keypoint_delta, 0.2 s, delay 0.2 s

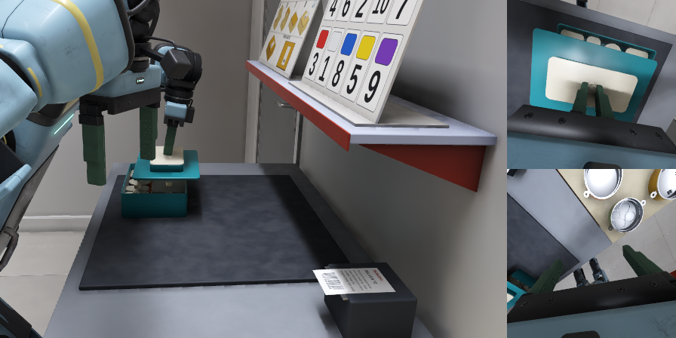R -157 190 605, -1 100 0, -30 -1 -95, 110. L -194 327 1165, -17 99 -3, -15 1 99, 15. Base. Camera 1330, 2 30 95, 100 -5 0

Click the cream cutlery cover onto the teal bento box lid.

R500500500500500500500500500 L462516517502499484497499513 B500500500
